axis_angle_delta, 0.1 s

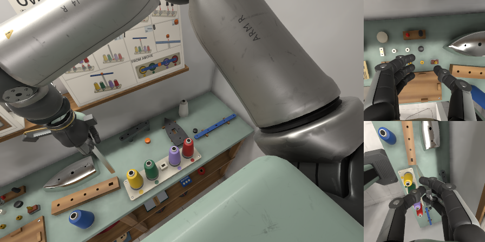R 486 60 323, 20 -3 -98, 97 -12 20, 5, tips 0 -6 144, 23 -1 144, 0 17 147, -23 1 144. L 561 441 151, 29 -4 -95, -14 -99 0, 39, tips 0 29 145, 23 -28 146, 0 -28 146, -23 -28 147. Base. Camera 120 -37 753, 53 -34 -78, -54 -84 0

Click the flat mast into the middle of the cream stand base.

right position: 0.5 -4.4 2.6; rotation: -0.40 -0.89 0.21 6.0; gripper: 0.0; thumb: 0.0 0.8 -0.3; index: 0.0 0.1 0.0; middle: 0.0 -1.0 -0.3; ring: 0.0 0.0 0.0
left position: 0.0 -0.1 0.1; rotation: 0.97 -0.23 0.08 0.1; gripper: 4.0; thumb: 0.0 0.0 0.0; index: 0.0 0.0 0.0; middle: 0.0 0.0 0.0; ring: 0.0 0.1 0.0
base: 0.0 0.0 0.0
